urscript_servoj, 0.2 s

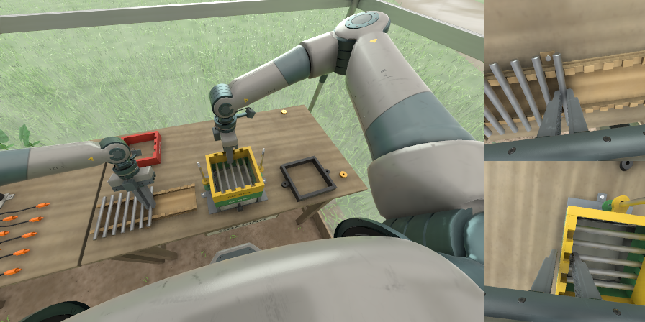R joints 98 23 -112 114 -91 69 0, 513 -64 126, 0 0 -100, -100 1 0, 28. L joints 84 50 -112 113 -86 75 -120, 432 282 26, -34 -1 -94, 0 -100 1, 11. Torso joints 763. Base. Camera 126 -17 657, 55 -14 -82, -25 -97 0
servoj([1.7150, 0.4053, -1.9584, 1.9917, -1.5834, 1.2125, -0.0017]) # right
rq_move(200) # right
servoj([1.4584, 0.8771, -1.9618, 1.9641, -1.5084, 1.3157, -2.0890]) # left
rq_move(234) # left
set_torso([0.763])
set_base([0.000, 0.000, 0.0000])

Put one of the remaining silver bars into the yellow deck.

servoj([1.7581, 0.4153, -1.9273, 2.0052, -1.5296, 1.2422, -0.0122]) # right
servoj([1.5071, 0.8904, -1.9378, 2.0060, -1.4672, 1.3608, -2.0664]) # left
rq_move(255) # left
set_base([0.000, 0.000, 0.0002])
